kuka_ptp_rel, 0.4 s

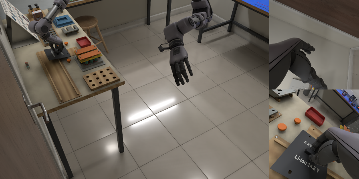R joints -12 41 71 59 -91 -156, 182 -551 848, 10 -8 -99, -75 65 -13, 7, tips 15 37 124, 21 59 126, 5 59 125, -12 41 58, -27 39 53. L joints -10 20 122 159 57 -169, 480 332 1079, 34 53 -78, -92 2 -39, 96, tips 15 12 123, 26 -105 124, 5 -106 125, -16 -106 122, -40 -102 103. Torso joints 659. Base. Camera 1303 415 1778, -68 -25 -69, -33 94 -2

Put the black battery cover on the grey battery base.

R: PTP_REL {A1 -1.24, A2 1.12, A3 2.06, A4 1.32, A5 -0.22, A6 1.20}
R: GRIP(0.0)
R: SET_ring({ring_x -0.1, ring_y 0.8, ring_z -1.5})
R: SET_little({little_x -0.2, little_y 1.3, little_z -2.2})
L: PTP_REL {A1 -0.06, A2 -0.10, A3 0.02, A4 -0.05, A5 -0.03, A6 -0.03}
